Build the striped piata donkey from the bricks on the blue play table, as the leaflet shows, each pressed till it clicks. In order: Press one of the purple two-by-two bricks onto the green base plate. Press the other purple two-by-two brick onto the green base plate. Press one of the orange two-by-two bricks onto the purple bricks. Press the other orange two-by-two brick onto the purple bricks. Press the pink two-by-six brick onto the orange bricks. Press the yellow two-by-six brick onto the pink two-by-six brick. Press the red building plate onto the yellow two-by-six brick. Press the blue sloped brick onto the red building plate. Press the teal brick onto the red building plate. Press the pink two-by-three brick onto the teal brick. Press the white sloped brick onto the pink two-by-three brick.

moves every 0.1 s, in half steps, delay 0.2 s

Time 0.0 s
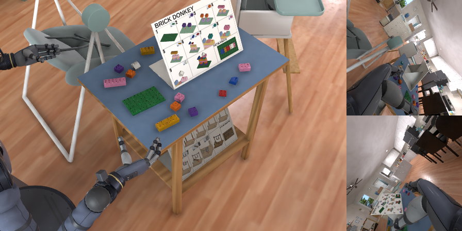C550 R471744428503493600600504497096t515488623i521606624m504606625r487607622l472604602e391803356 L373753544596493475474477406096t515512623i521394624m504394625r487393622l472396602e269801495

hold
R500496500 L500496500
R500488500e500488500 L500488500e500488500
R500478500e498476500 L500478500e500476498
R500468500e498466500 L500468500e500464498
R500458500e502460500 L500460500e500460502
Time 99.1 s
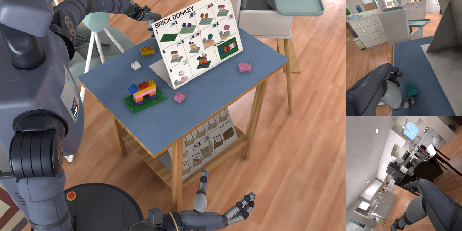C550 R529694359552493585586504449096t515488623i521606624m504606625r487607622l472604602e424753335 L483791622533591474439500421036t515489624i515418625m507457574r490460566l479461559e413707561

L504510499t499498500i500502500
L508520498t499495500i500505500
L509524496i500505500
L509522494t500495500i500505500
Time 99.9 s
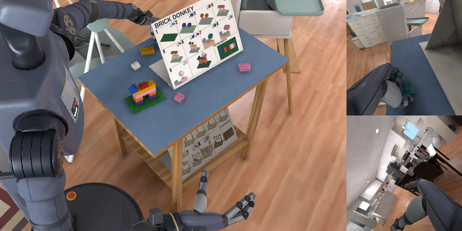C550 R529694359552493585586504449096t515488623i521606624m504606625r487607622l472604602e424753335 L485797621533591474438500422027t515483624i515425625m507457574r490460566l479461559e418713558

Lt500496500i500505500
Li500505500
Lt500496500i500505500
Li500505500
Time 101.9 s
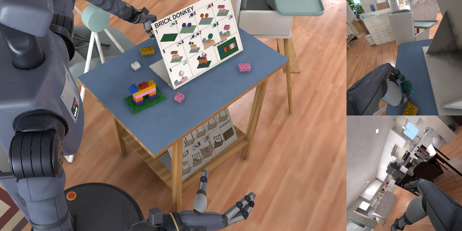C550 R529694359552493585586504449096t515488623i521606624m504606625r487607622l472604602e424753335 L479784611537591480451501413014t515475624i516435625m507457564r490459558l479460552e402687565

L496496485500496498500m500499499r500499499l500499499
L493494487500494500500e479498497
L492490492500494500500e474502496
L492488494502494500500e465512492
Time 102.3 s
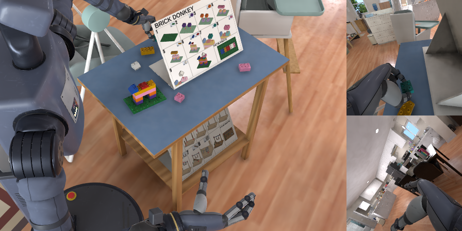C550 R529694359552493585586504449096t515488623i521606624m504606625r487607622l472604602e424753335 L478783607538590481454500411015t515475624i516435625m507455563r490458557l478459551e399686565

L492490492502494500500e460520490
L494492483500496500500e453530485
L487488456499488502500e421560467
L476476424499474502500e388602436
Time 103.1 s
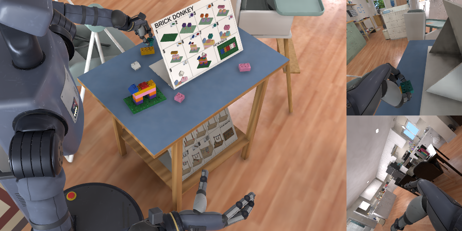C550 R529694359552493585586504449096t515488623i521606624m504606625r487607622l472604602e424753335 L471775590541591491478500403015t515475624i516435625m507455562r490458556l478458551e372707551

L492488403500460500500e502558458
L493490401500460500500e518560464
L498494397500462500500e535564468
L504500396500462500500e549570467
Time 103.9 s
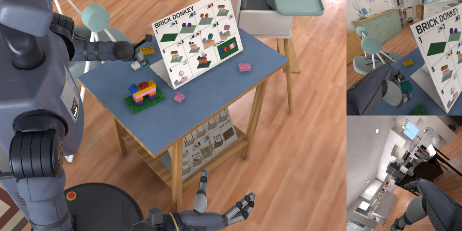C550 R529694359552493585586504449096t515488623i521606624m504606625r487607622l472604602e424753335 L468771548540591514534500406015t515475624i516435625m507455562r490458556l478458551e377738531

L524506432500480500500e556570382
L515518455500486500500e532550391
L509524477e511526431
L504516493500498500500t505466487r499499499e503510470
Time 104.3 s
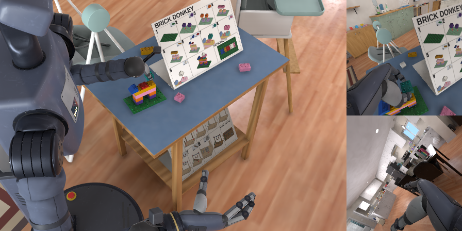C550 R529694359552493585586505449096t515488623i521606624m504606625r487607622l472604602e424752335 L473772531536591521551499414015t515475624i516435625m507455562r490458556l478458551e392754512

hold
hold
hold
L498504499500498500500e499502490
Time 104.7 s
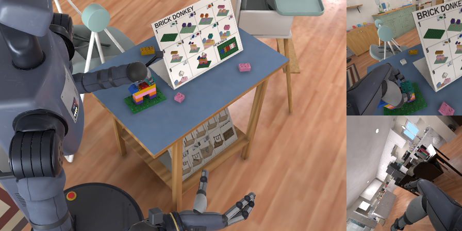C550 R529694359552493585586504449096t515488623i521606624m504606625r487607622l472604602e424752335 L474775529536591522552500415015t516475624i516435625m507455562r490457556l478458551e394757503

L498506500500496500500e499504480
L498508500e498504476
L500506500e498504478
L500508500
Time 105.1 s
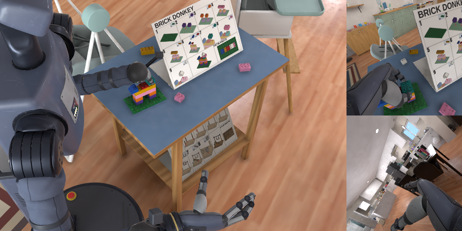C550 R529694359552493585586504449096t515488623i521606624m504606625r487607622l472604602e424752335 L473776529536591522554500416015t516475624i516435625m507455562r489457556l478458551e394757501

L500508500
L500512500
L500518500
L500522500
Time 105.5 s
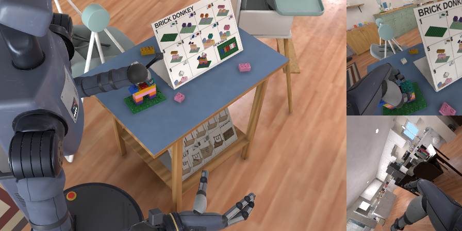C550 R529694359552493585586505449096t515488623i521606624m504606625r487607622l472604602e424752335 L473777529536591523554500416015t516475624i516435625m507455562r489457556l478458551e393758498

L500524500
hold
Lt502467487
L500512502
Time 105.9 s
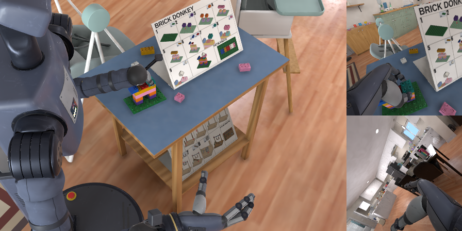C550 R529694358552493585586504449096t515488623i521606624m504606625r487607622l472604602e424752335 L473778529537590523554500416015t517475624i517435625m507455562r489457556l478458551e392758498

L500502502
L500502502
L500502500
hold
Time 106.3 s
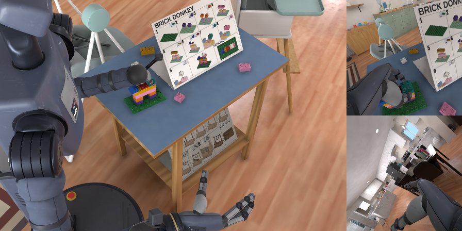C550 R529694359552493585586505449096t515488623i521606624m504606625r487607622l472604602e424752335 L473778529536591523553500415015t516475624i516435625m507455562r489457556l478458551e393758498

hold
L500502500t502474492i503526490
Lt501491498i501509498
Lt501501500i502499500
L500502500t501502500i502498500
Lt501503500i501497500
Lt500504500i500496500
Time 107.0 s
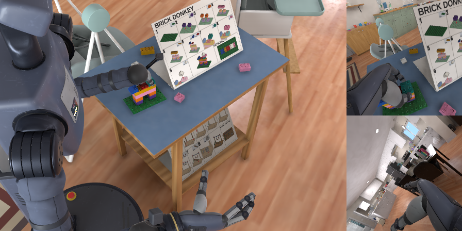C550 R529694359552493585586504449096t515488623i521606624m504606625r487607622l472604602e424752335 L473777529536591523554500416017t515476624i515434626m507455562r489457556l478458551e393758498

Lt499507500i499491500m500501505r500502504l500501504
L500498500t499505500i499493500m500502507r500501504l500501503
R500490500e500492500 L498490500t499502500m500501508r500502507l501502506e499490504
R500476500e500476500 L498476500m499500506l500501503e499474504
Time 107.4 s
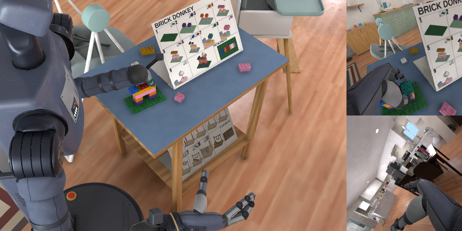C550 R529694359552493585586504449096t515488623i521606624m504606625r487607622l472604602e424752335 L473778529536591522554500416024t516481624i516429625m507455563r490458556l478459551e393758498

R500460500e502462500 L500460500m499500505r500500504e500462502
R500450500e503456497 L500450500r500500502l500500502e502458500
R500448500e505454497 L500448500m500500502r500500502e502458500
R500454500e502456500 L500454500r500500502e500458500
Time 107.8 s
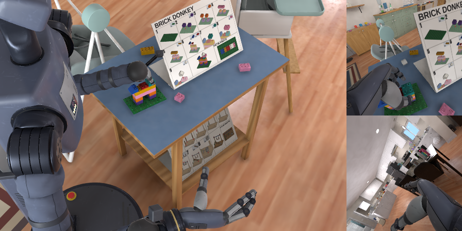C550 R529689359552493585586504449096t515488623i521606624m504606625r487607622l472604602e425748335 L473773529536591522554500416028t515483624i516424625m506456572r490460563l478460556e393753498

R500468500e493460504 L500468500l501500502e496458499
R498484500e491476504 L500486500e496472499
hold
L500500500
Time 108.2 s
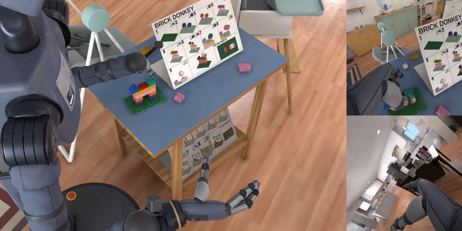C550 R529680359552493585586504449096t515488623i521606624m504606625r487607622l472604602e425738335 L473763529536591522554500416028t515483624i516424625m506456574r490459565l478461558e393744498

R502500500
hold
hold
B508500496
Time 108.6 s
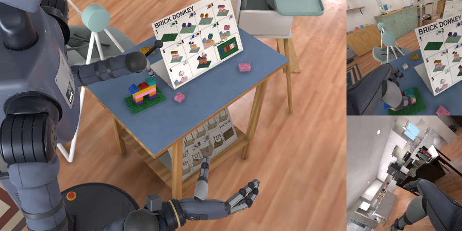C550 R529679359552493585586505449096t515488623i521606624m504606625r487607622l472604602e424738335 L473763529536591522554500416028t515483624i516424625m506456574r490459566l479461559e393743498

B523500489
B538500483
B547499481
B548499480
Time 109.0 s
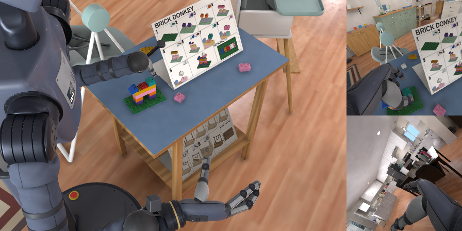C550 R530678357553493584585504447096t515488623i521606624m504606625r487607622l472604602e427738335 L478762528537590522552499415028t515483624i516424625m506456574r490459566l479461559e398743498

B541500483
B526500489
hold
hold
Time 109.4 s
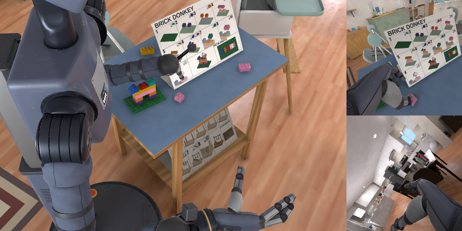C550 R549680351558493581582505442096t515488623i521606624m504606625r487607622l472604602e441738335 L505763524537591520547500412028t515483624i516424625m506456574r490459566l479461559e422743500

hold
hold
hold
hold
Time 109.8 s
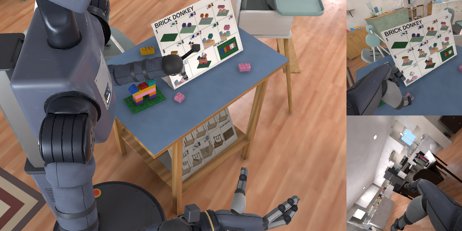C550 R548679350558493581581504442096t515488623i521606624m504606625r487607622l472604602e443737335 L507762524537591519547500411028t515483624i516424625m506456574r490459566l479461559e425743500

hold
hold
hold
hold
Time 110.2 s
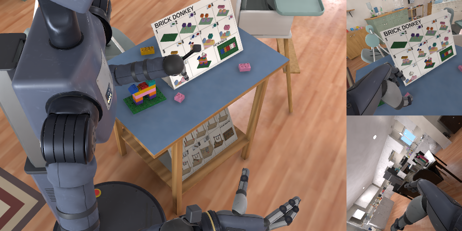C550 R549679350559493581581505442096t515488623i521606624m504606625r487607622l472604602e442738335 L508763524537591519546500411028t515483624i516424625m506456574r490459566l479461559e425743500

L511488510500502500500t500506500i499494500
L522478521501504498500
L543486538504506491500
L560502555507508486500i500498500
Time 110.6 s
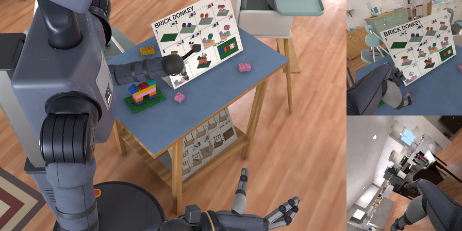C550 R549679350559493581581505442096t515488623i521606624m504606625r487607622l472604602e442738335 L508762524537591519546500411029t515484624i515423626m506456574r490459566l479461559e426743500

L570516564509512479500e513492536
L573526566511514472500e504490538
L573532566513514470500e501490535
L573536566513514470500e506490531
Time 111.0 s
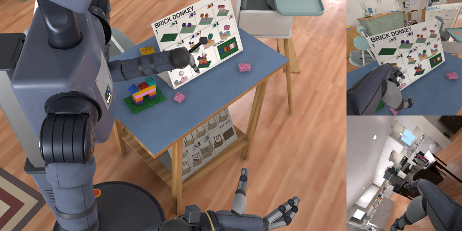C550 R549679350559493581581505442096t515488623i521606624m504606625r487607622l472604602e442737335 L520761535547586520540500408037t515489624i515418626m506456574r490459566l479461559e430742506

L575538565508516475500e521490532
L577542565504518484500e536490534
L578544562501516496500e553488538
L578544561499516504500
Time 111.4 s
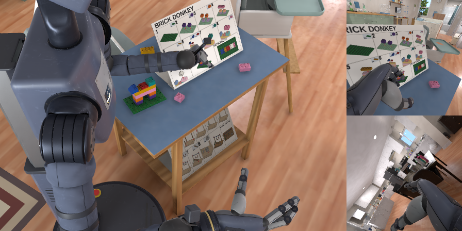C550 R549679350559493581581504442096t515488623i521606624m504606625r487607622l472604602e442737335 L537768549565573521530500405037t515489624i515418626m506456574r490459566l479461559e433740513

L579546558499516511500
L578550554499514511500
L576554546498512507500
L568554538499510502500
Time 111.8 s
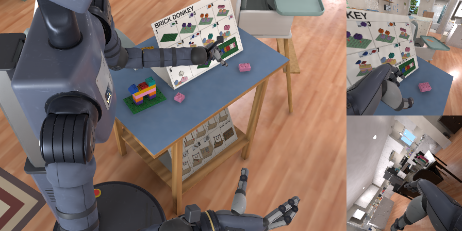C550 R549679350559493581581504442096t515488623i521606624m504606625r487607622l472604602e442738335 L554778562566574513518500402037t515489624i515418626m506456574r490459566l479461559e447737520

L554548523500508500500
L538538511
L519522503500502500500
hold
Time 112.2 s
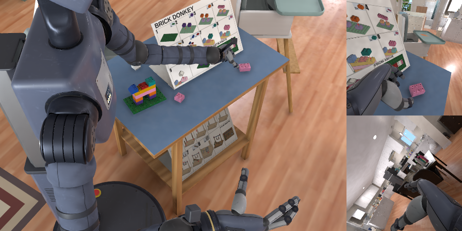C550 R549679350559493581581504442096t515488623i521606624m504606625r487607622l472604602e442738335 L569789570565576507511500401037t515489624i515418626m506456574r490459566l479461559e465733520

hold
hold
L508510500t500495500i500504500
L517520502t500494500i500505500
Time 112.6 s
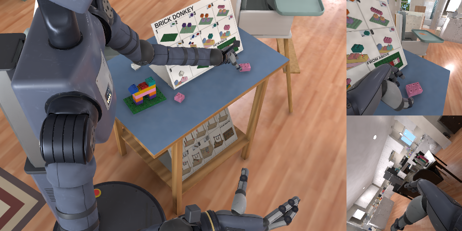C550 R549679350559493581581504442096t515488623i521606624m504606625r487607622l472604602e442738335 L571792570565576507510500401037t515489624i515418626m506456574r490459566l479461559e469732519

L521524501502500500500i500505500
L519522503t500496500i500505500
L517518502t500497500i500505500
L513512501t500497500i500506500
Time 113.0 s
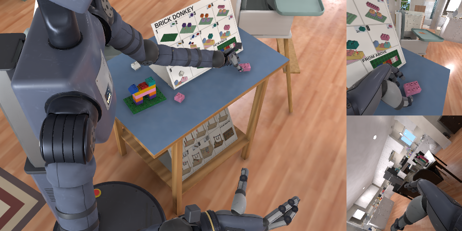C550 R549679350559493581581505442096t515488623i521606624m504606625r487607622l472604602e442738335 L574795570565575507510500401030t515484624i515422626m506456574r490459566l479461559e475730518

Lt500497500i500506500
Lt500496500i500506500
L498500500i500506500
Lt500496500i500506500
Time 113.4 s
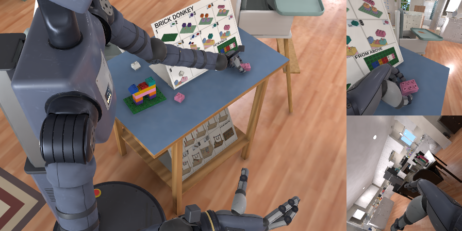C550 R549679350559493581581505442096t515488623i521606624m504606625r487607622l472604602e442738335 L577798571565575507510501401023t515481624i515428626m506456574r490459566l479461559e481727516

Lt500496500i500506500
Lt500499500i500503499
Lt501487497i502514495m500500499r500500499l500500499
Lt502474492i504526489m500500497r500500497l500500497
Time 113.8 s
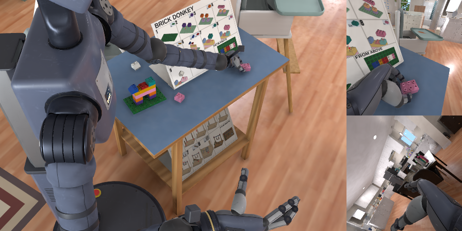C550 R549679350559493581581504442096t515488623i521606624m504606625r487607622l472604602e442738335 L577798571565575507510501401017t515478624i515434626m506456574r490459566l479461559e481727516

L500498500t504465487i506533485l501500497
L500482500i506531486m500500497r500500497
L496464499500498500500t503465487i506532485m500500497r500500497l501499498
L477446491500496500500t503466487m500500497l501500498e439522518
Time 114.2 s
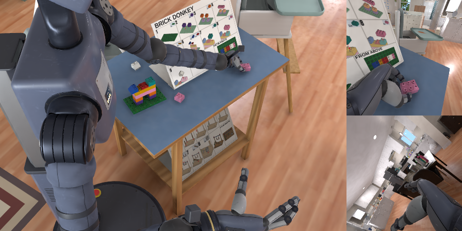C550 R549679350559493581581504442096t515488623i521606624m504606625r487607622l472604602e442738335 L577798571565575507510501401015t515476624i515436625m506456571r490459563l479460557e481727516

L458436482500494500500i506533485m500500497r500500497l500500498
L437436473500494500500m500500497r500499497l500500498
L424442468500492500500
L416450464500490500500m500500497r500499497l500499498
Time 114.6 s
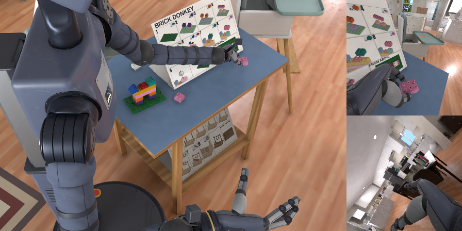C550 R549679350559493581581504442096t515488623i521606624m504606625r487607622l472604602e442737335 L570786568565575509514501401015t515475624i516436625m506456568r490460560l479460554e469732519

L414454462500488500500e411518498
L411460461500488500500e414512495
L409464461500488500500t504467487m500499498r500499499l500499499e418510488
L408466462500488498500e421508481
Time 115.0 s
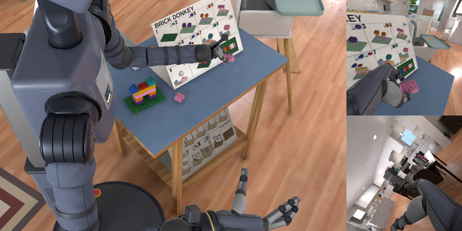C550 R549679350559493581581505442096t515488623i521606624m504606625r487607622l472604602e442738335 L552775561564576514521501402015t515475624i515435625m506456565r490458557l478459552e449737520

L407470460500486498500e422506477
L405472460500486500500e425502474
L405476460500486500500e424498470
L406478462500486500500e425494466
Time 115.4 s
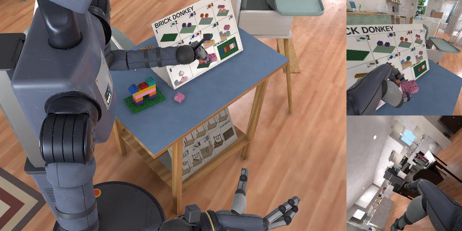C550 R549679350559493581581504442096t515488623i521606624m504606625r487607622l472604602e442738335 L532768552563575520530500405015t515475624i515435625m506455563r490458557l478458551e431739517

L405480460500486500500e425490464
L405484459500486500500e422486462
L405488459500488500500e419480459
L405492459500488500500e419474457
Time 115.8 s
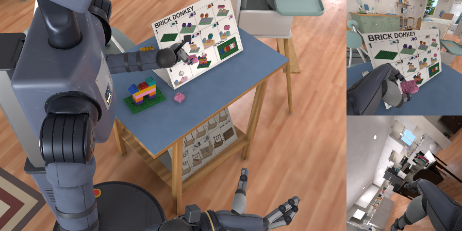C550 R549679350559493581581504442096t515488623i521606624m504606625r487607622l472604602e442737335 L512763544560575525539500408015t515475624i515435625m506455563r490458557l478458551e415737510

L403494459500488500500e418464461
L403500459500488500500e418450488
L407510460500490500500e422444493
L417524466500492500500e433450480
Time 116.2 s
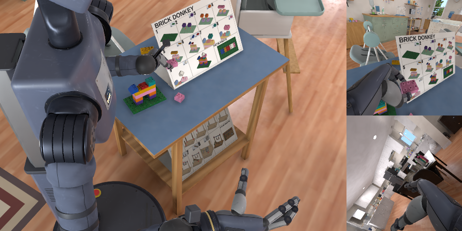C550 R549679350559493581581505442096t515488623i521606624m504606625r487607622l472604602e442738335 L491761535558576530547500411015t515475624i515435625m506455563r490458557l478458551e397731502

L433534472500492500500e451460486
L461540483e477478498
L484538494e496494499
L496524499e501502498
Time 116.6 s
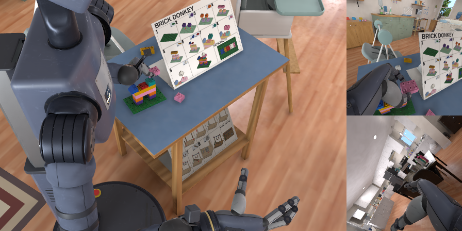C550 R549679350559493581581504442096t515488623i521606624m504606625r487607622l472604602e442738335 L474766529556575534552500414015t515475624i515435625m506455563r490458557l478458551e383721499

Le502502500
hold
hold
L500502502500500498500
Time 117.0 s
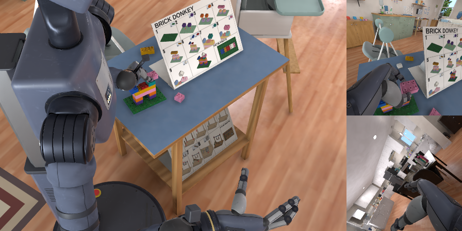C550 R549679350559493581581504442096t515488623i521606624m504606625r487607622l472604602e442738335 L473770528556576534552500415015t515475624i515435625m506455563r490458557l478458551e382720499

L501504504499500496500
L500506502
L500506500
L500508500
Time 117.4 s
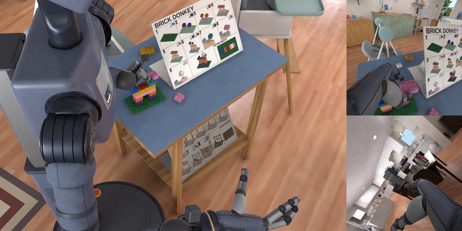C550 R549679350559493581581504442096t515488623i521606624m504606625r487607622l472604602e442738335 L473771529557575534552499415015t515475624i515435625m506455563r490458557l478458551e381720499

L500508500
L500512500
L500518500
L500522500
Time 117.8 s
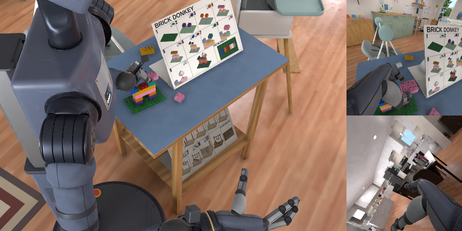C550 R549679349559493581581504442096t515488623i521606624m504606625r487607622l472604602e442738335 L473772529557574534552499415015t515475624i515435625m506455563r490458557l478458551e382720499

L500522500
L500522500
L502518501
L502508501
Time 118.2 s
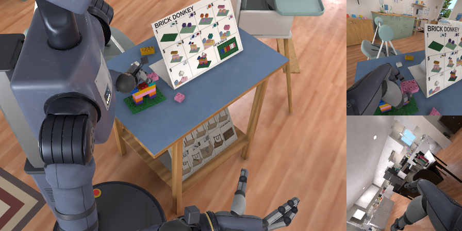C550 R548679349559493581581504442096t515488623i521606624m504606625r487607622l472604602e442738335 L473773529558574535552499414015t517475624i516435625m506455563r490458557l478458551e382720499

L502500501e501500506
L502498501
hold
hold
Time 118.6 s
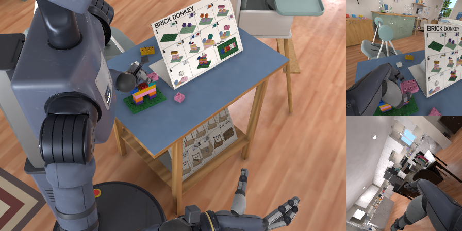C550 R549679350559493581581505442096t515488623i521606624m504606625r487607622l472604602e442738335 L473773529557575534552499414015t516475624i515435625m506455563r490458557l478458551e382720499

hold
L500500500t503475492i505526490r500499499
Lt501491498i501509497r500500499
Lt500501500i497500500r500501500
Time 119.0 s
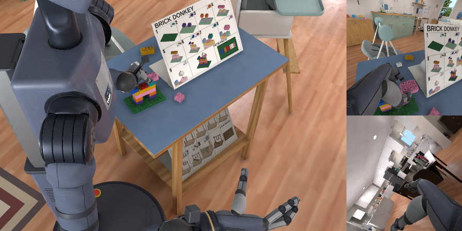C550 R549679350559493581581504442096t515488623i521606624m504606625r487607622l472604602e442738335 L473773529557575534552499415015t515475624i516435625m506455563r490458557l478458551e382720499

Lt499503500i491498499r500500501
Lt500504500i499498500
Lt500504500i499497500
Lt500507500i499490500m500501505r500501504l501502502
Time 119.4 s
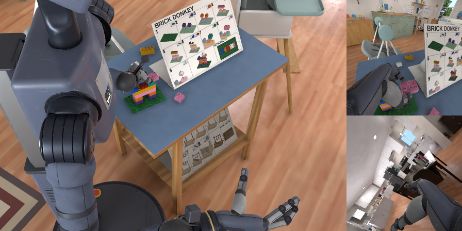C550 R549679350559493581581504442096t515488623i521606624m504606625r487607622l472604602e442738335 L473773529557575534552499415019t515478624i516433625m506455563r490458557l478458551e382720499

L500498500t500501501i499495500m500502507l500501503
L500482502500502500500t500507501i500489500m500501508l501502506
L500464506500504500500t500506501m500500506r500502504
L502456531501514498500t500506500m500500504l500500503e480462544
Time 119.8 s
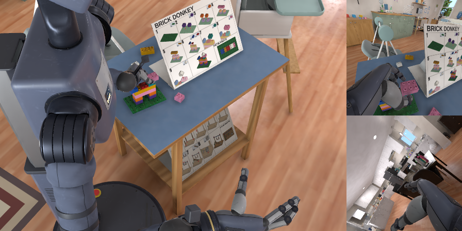C550 R549679350559493581581504442096t515488623i521606624m504606625r487607622l472604602e442738335 L473772529557575534552499414026t515482624i515425626m506457568r490459560l478460554e382720499

L504462557503526495500m500500503r500502503l500500502e469440564
L504478571504534493500r500500502l500500502e463432547
L498494573503536489500e461436516
L493504568505534486500r500499501e464446495
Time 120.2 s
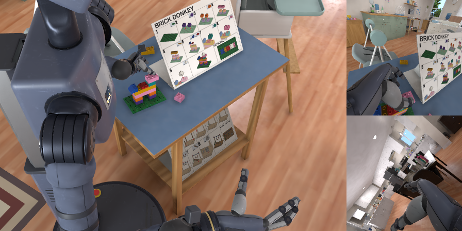C550 R549679350559493581581505442096t515488623i521606624m504606625r487607622l472604602e442737335 L474764537563573526539499408036t515488625i515418626m506457574r490461564l478460558e378713507

L489512563504534484500r500499501e472464480
L487518561504534484500e481482476
L485520562503534487500e492498475
L482524558499534490500e501510479
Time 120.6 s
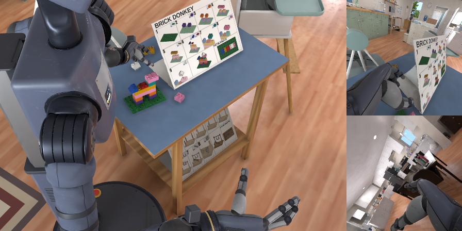C550 R549679349559493581581504442096t515488623i521606624m504606625r487607622l472604602e442737335 L474765550575566510514499401036t515489624i515418626m506457574r490460565l479461559e371702508

L482524556500536492500
L479524555501536496500
L479524555500536502500
L479526553502536508500
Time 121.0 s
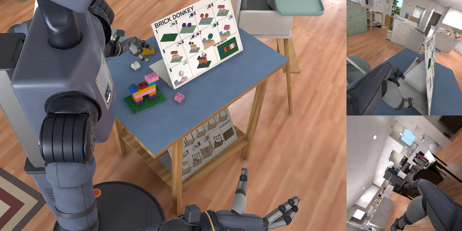C550 R549679350559493581581504442096t515488623i521606624m504606625r487607622l472604602e442737335 L471770562579560490488499401036t515489624i515418626m506457574r490460566l479461559e371703505

L478526549505536511500
L474526544505534513500
L471526540506534515500
L466528538508534514500
